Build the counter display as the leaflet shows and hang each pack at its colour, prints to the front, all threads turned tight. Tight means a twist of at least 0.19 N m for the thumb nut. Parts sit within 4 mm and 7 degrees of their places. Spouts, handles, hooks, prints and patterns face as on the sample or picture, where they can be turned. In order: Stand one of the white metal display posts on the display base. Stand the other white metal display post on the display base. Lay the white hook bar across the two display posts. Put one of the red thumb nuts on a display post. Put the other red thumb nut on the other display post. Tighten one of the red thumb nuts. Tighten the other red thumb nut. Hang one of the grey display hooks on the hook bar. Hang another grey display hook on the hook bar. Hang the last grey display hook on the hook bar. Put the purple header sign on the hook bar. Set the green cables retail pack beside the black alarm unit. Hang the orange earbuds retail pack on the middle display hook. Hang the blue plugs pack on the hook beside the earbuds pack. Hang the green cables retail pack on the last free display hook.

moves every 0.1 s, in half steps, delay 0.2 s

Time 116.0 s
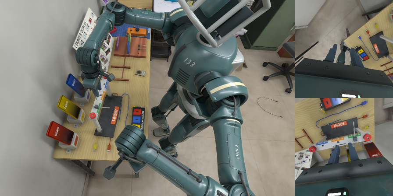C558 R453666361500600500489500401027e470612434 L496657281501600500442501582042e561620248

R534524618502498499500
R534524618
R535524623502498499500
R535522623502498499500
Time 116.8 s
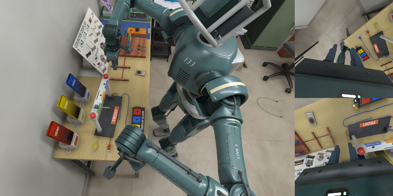C558 R468675411499600500491500400027e487617484 L496657281501600500442501582042e561619248

R534522618500498500500
R534522618500498500500
R533522621502498499500
R533522621502498499500
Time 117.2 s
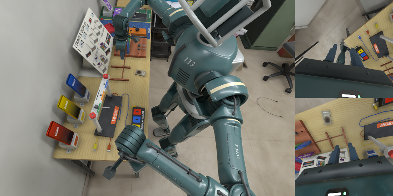C558 R476679436500600500493500400027e510622504 L496657281501600500442501582042e561619248

R534522618e632518524
R535520620501498502500e627522510
R534520618e617516500
R535522620502498499500e601508493
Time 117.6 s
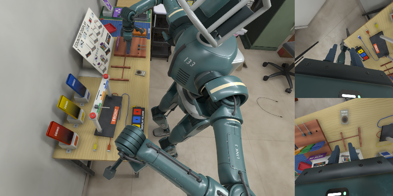C558 R484685465500600500494500400027e546627513 L496657281501600500442501582042e561619248

R534522618502498499500e587506488
R533522614e573502486
R530522603500498500500e557502486 Le501492502
R525530584e535500490
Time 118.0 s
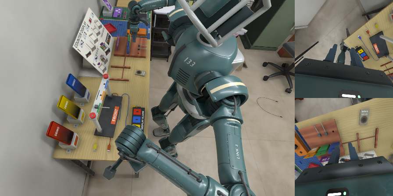C558 R492689491501600500496500400027e565629511 L496657281501600500442501582042e561620248

R518546565503498500500e521500494
R512568541503498500500e506506498
R506584524e491508502
R501586512e481508505
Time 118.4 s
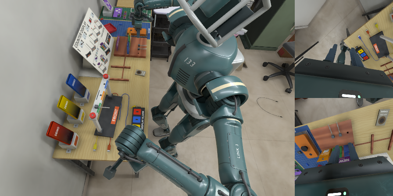C558 R497696506501600500497500400027e570629510 L496657281501600500442501582042e561618248

R500578503e476508506
R499554498
R500530500
R500512500
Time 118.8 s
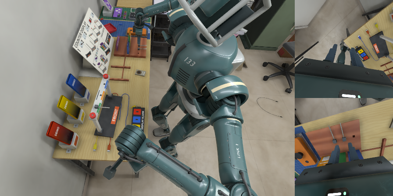C558 R498715509501600500498500400027e566631511 L496657281501600500442501582042e561618248

R500504500
hold
hold
hold
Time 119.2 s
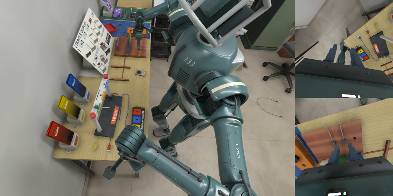C558 R498718509500600500498500400027e565631511 L496657281501600500442501582042e561618248

R500506500
R500514500
R499526498
R499536498
R499540498e487508503
R500536500
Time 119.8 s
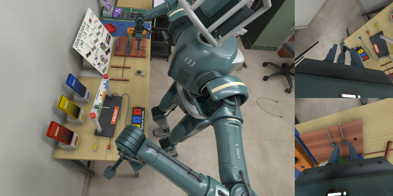C558 R498721509501600500498500400027e564631511 L496657281501600500442501582042e561618248

R500526500
R500514500
hold
hold
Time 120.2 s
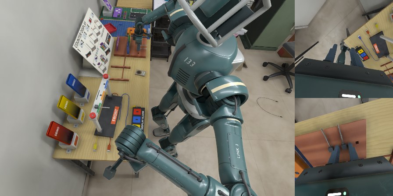C558 R498728509501600500498500400027e560632512 L496657281501600499442501582042e561618248

R500500500500500500472
R500500500
hold
hold
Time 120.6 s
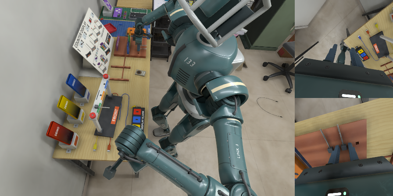C558 R498729509501600500498500400017e560632512 L496657281501600500442501582042e561618248

hold
hold
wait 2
R500486500
R500470500
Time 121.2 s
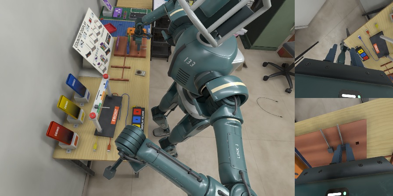C558 R498729509501600500498500400013e560632512 L496657281501600499442501582042e561618248

R502446499
R500424497e539496492
R499414488
R493418475
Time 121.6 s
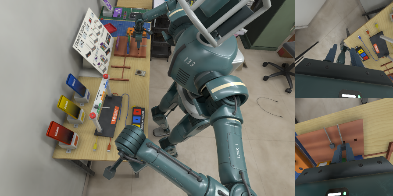C558 R498718509500600500498500400013e565631511 L496657281501600499442501582042e561618248

R488434456
R481452436500502500500
R472462415e468506507
R468464401497502500500
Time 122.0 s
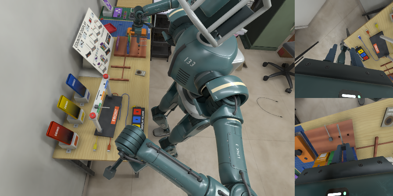C558 R495703500500600501497501400013e567629511 L496657281501600499442501582042e561618248

R466462392
R464462386499502498500
R463460384500502500500
R464462386
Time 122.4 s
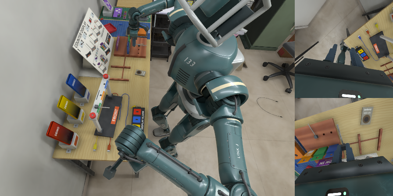C558 R489696480500600500496500400013e558629512 L496657281501600499442501582042e561618248

R466460385500502500500
R466462387
R464460386497502500500
R463460384497504500500e375470450
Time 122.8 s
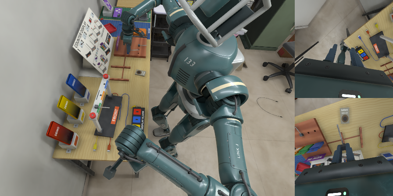C558 R481688456500600501494501400013e534626512 L496657281501600499442501582042e561618248

R464460386e378462438
R466460387
R464460386500502500500
R463460384
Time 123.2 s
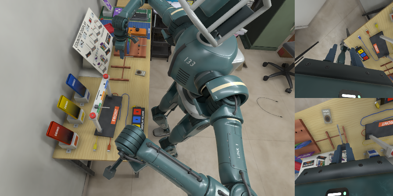C558 R472678429500600500493500400013e501618498 L496657281501600499442501582042e561618248

R464460386498502501500
R466460385e431464399
R466460385497502500500
R464460386
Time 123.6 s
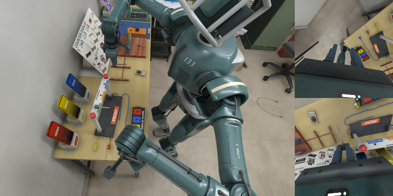C558 R464670404499600500491500400013e483611477 L496657281501600499442501582042e561618248

R464460386
R465462390498502501500
R472468405
R476476420
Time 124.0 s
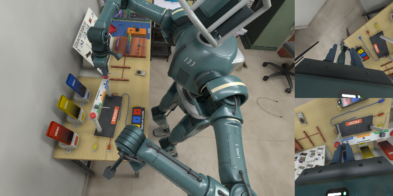C558 R456661380500600500489500401013e474606453 L496657281501600499442501582042e561618248

R482500441
R486528460500502500500
R491556479
R495570494
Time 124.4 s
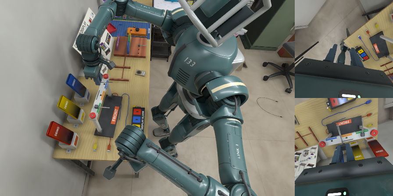C558 R453660367500600500489500401013e472605441 L496657281501600499442501582042e561618248

R497560500
R498540501
R500518500
hold
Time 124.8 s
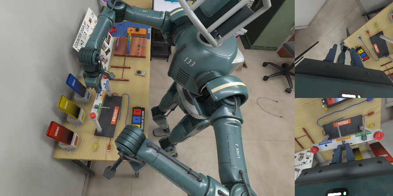C558 R452673366500600500488500401013e470612438 L496657281501600499442501582042e561618248

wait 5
R500504500
R500508500501500502500
R502512499
R502514499
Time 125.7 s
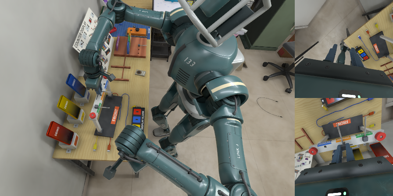C558 R452674366500600500488500401013e470612438 L496657281501600500442501582042e561618248

R500514500
R500514500
R500516500
R500520500
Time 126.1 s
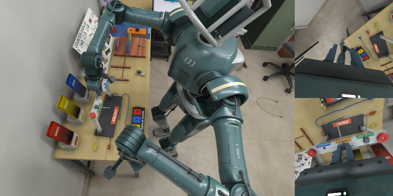C558 R452677365499600500488500401013e470614438 L496657281501600500442501582042e561618248

R500514500
R500508500
hold
hold
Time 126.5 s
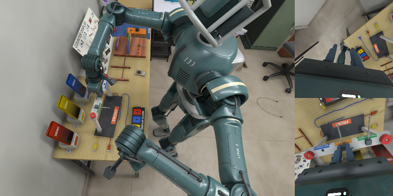C558 R452680365499600500488500401013e470615438 L496657281501600499442501582042e561618248

R500502500500500500514
hold
hold
R500500500
R500490500
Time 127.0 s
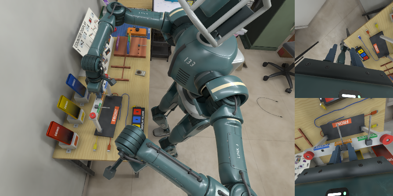C558 R452681365499600500488500401027e470615438 L496657281501600500442501582042e561618248

R500476500e503480500
R501452502
R502428503
R504428515500498500500
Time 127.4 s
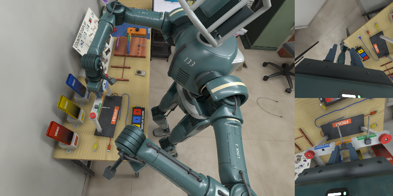C558 R452677365499600500488500401027e470612438 L496657281501600499442501582042e561618248

R509452531
R516484553
R521506572
R524520590500498500500
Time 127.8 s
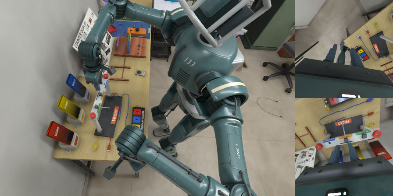C558 R453665370499600500489500401027e472607445 L496657281501600500442501582042e561618248

R528528608
R533530617502498499500
R535530620502498499500
R534528618
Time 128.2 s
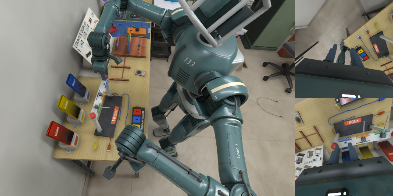C558 R459669390499600500490500400027e477610467 L496657281501600500442501582042e561618248

R534528618502498499500e570520606
R533528617e579520598
R531528618500498500500
R532530619500498500500
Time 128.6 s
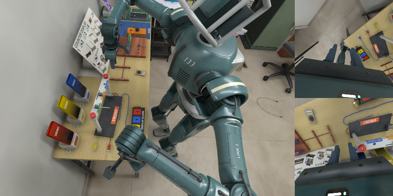C558 R467675416499600500492500400027e492615490 L496657281501600500442501582042e561618248

R534530618502498499500
R533528617502498499500
R534528618
R535530620502498499500
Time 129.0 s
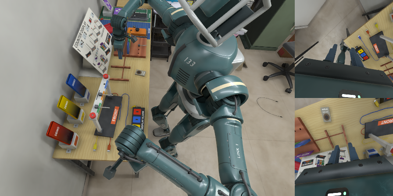C558 R474681441499600500493500400027e516622507 L496657281501600500442501582042e561618248

R533528621e626532526
R532528619501498502500
R532528619
R535528620
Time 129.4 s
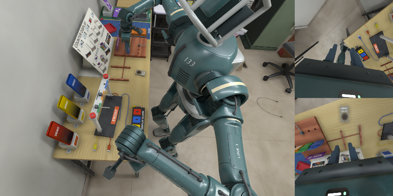C558 R481687466500600500495500400027e543629513 L496657281501600500442501582042e561618248

R534528618502498499500e584514490
R533528617502496499500e570510489
R531528615e554508488
R531526608e543504490
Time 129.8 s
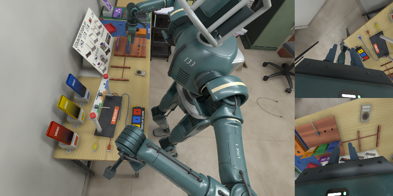C558 R489693492500600500496500400027e562632511 L496657281501600500442501582042e561618248

R527524596501498502500e531504491
R521528575e516500495
R515540555e506502498
R509556534e496504501
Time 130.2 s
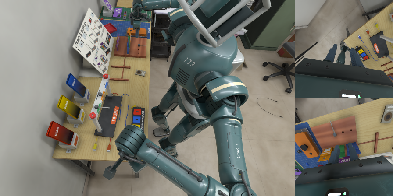C558 R495699514500600500497500400027e569632509 L496657281501600500442501582042e561618248

R504572518e487510503
R499570506e482510504
R498552501e482508504
R500530500e491504502
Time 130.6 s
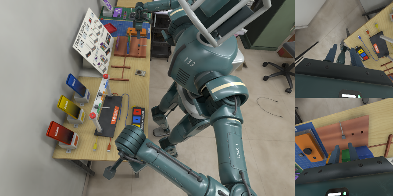C558 R497712520500600500498500400027e567634510 L496657281501600500442501582042e561618248

hold
hold
hold
hold
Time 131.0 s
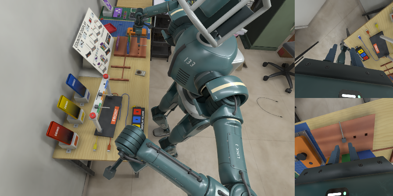C558 R497718520500600500498500400027e566635510 L496657281501600500442501582042e561618248

hold
R502508499
R502516499
R502526499
R502536499
R504540499
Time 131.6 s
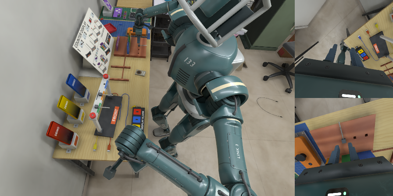C558 R497720520500600500498500400027e565635510 L496657281501600500442501582042e561618248

R504536499e488508501
R503524500e494512499
R500512500
hold
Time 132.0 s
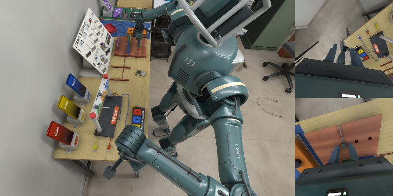C558 R498727519500600500498500400027e563636511 L496657281501600500442501582042e561618248

R500502500502500499500
R500500500502500499472
hold
hold
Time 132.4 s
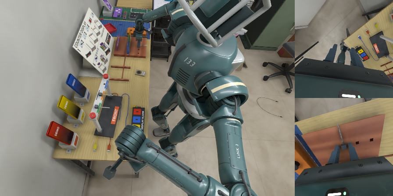C558 R498729519500600500498500400027e562637511 L496657281501600500442501582042e561618248

hold
hold
hold
hold
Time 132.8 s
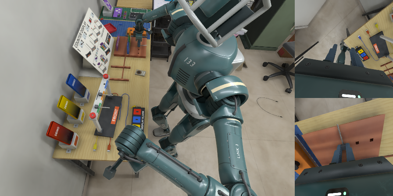C558 R498728519500600501498501400013e562636511 L496657281501600500442501582042e561618248

hold
R500478500
R502454499
R499438493
R494436482e518494496
R487450464499502498500
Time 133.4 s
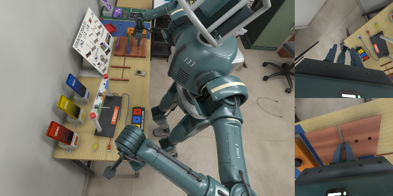C558 R498722519500600501498501400013e566634510 L496657281501600499442501582042e561618248

R483464445
R477466424
R472460408e476498506
R467456399497502500500e465502507
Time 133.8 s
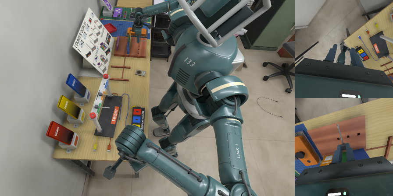C558 R495712510501600501497501400013e565633511 L496657281501600499442501582042e561618248

R464454391e452498510
R464452389499502498500e435492510
R464452389500502500500e422490507
R464452389500502500500e412488505
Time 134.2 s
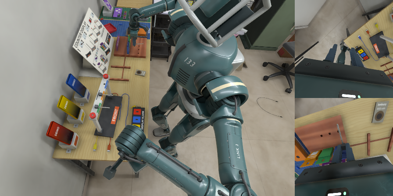C558 R489703491500600500496500400013e559633512 L496657281501600499442501582042e561618248

R466452387
R465452390499502498500
R465452390497504500500
R464450389
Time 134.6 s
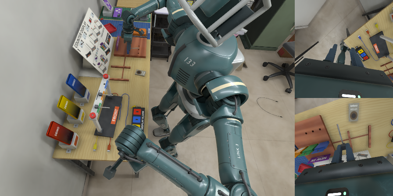C558 R480692464500600501495501400013e533628512 L496657281501600499442501582042e561618248

R464450389
R465452390500502500500
R464452389e393450434
R465452390499502498500e403446421
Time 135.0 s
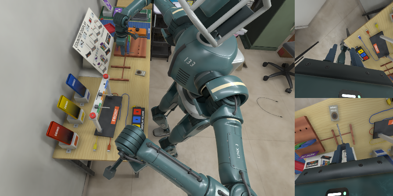C558 R472681441500600500493500400013e508619503 L496657281501600499442501582042e561618248

R466450387497502500500
R467450389498502501500
R466452392498502501500
R466452392
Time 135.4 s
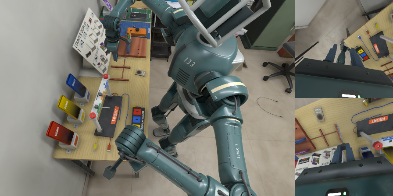C558 R465672420501600500491500400013e493610489 L496657281501600499442501582042e561619248

R467456396499502498500
R473462410
R478474426498502501500
R481502446
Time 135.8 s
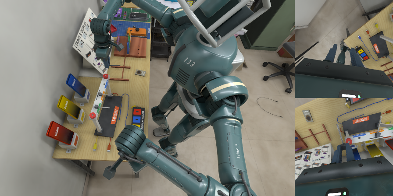C558 R457661394501600500489500401013e478602464 L496657281501600499442501582042e561619248

R487530464
R494558482500500500500
R498570494e491522492
R500556500
